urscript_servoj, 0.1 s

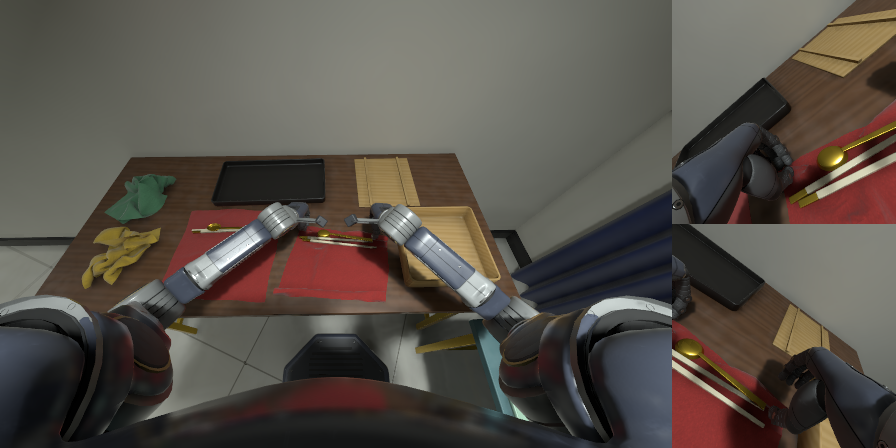R joints 53 34 -92 105 7 -76 52, 475 -119 68, 1 3 -100, 100 -6 1, 39, tips 15 20 125, 21 74 125, 4 74 125, -13 75 122, -27 76 110. L joints 48 39 -93 91 14 -60 49, 512 107 21, 1 -5 -100, -100 8 -1, 3, tips 16 -41 121, 21 -57 123, 4 -60 124, -12 -57 121, -27 -59 109. Torso joints 646. Base. Head 0 57. Camera 103 0 673, 54 0 -84, 0 -100 0
servoj([0.9173, 0.5938, -1.5981, 1.8324, 0.1191, -1.3226, 0.9026]) # right
rq_move(151) # right
set_thumb([0.015, 0.020, 0.125]) # right
set_index([0.021, 0.074, 0.125]) # right
set_middle([0.004, 0.074, 0.125]) # right
set_ring([-0.013, 0.075, 0.122]) # right
set_little([-0.027, 0.076, 0.110]) # right
servoj([0.8316, 0.6878, -1.6172, 1.5948, 0.2497, -1.0461, 0.8478]) # left
rq_move(248) # left
set_thumb([0.016, -0.041, 0.121]) # left
set_index([0.021, -0.057, 0.123]) # left
set_middle([0.004, -0.060, 0.124]) # left
set_ring([-0.012, -0.057, 0.121]) # left
set_little([-0.027, -0.059, 0.109]) # left
set_torso([0.646])
set_base([0.000, 0.000, 0.0000])
set_head([0.0016, 0.9988])

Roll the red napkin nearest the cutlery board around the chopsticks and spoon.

rq_move(150) # right
set_index([0.021, 0.073, 0.125]) # right
set_middle([0.004, 0.073, 0.125]) # right
servoj([0.8510, 0.6923, -1.6211, 1.5967, 0.2624, -1.0388, 0.8327]) # left
rq_move(249) # left
set_index([0.021, -0.056, 0.123]) # left
set_middle([0.004, -0.061, 0.124]) # left
set_little([-0.027, -0.058, 0.109]) # left
